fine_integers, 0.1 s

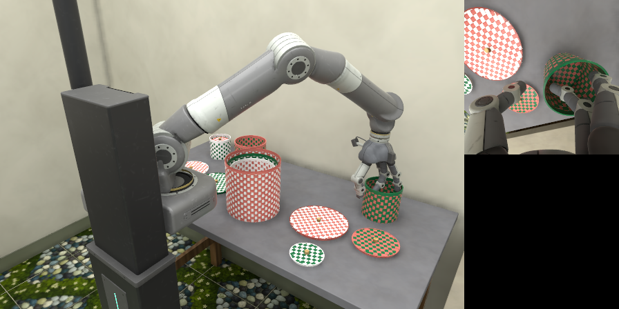R 593 -374 117, -3 2 -100, 92 -40 -4, 46, tips 0 -43 176, 30 97 175, 0 26 178, -30 97 175. Base. Camera -487 -698 718, 69 60 -41, 64 -77 -3
59333,-37365,11723,-26003,-17039,310,4567,0,-4252,17561,3034,9703,17522,0,2645,17812,-3034,9711,17526,0,0,0

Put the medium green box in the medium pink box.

59355,-37375,11778,-26014,-17047,296,4016,0,-4241,17640,3034,9722,17514,0,1845,17912,-3034,9727,17572,-1,-2,-6
